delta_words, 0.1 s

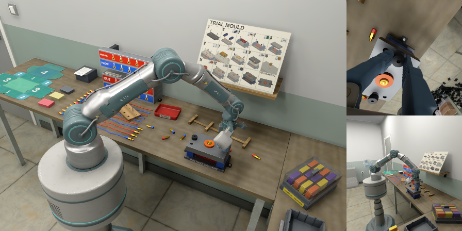R 274 942 995, -2 100 -8, -19 -8 -98, 27. Camera 1059, 1 60 80, 100 -2 0

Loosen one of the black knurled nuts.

R right 2 near 1 tipnear 1 ccw 10 open 14
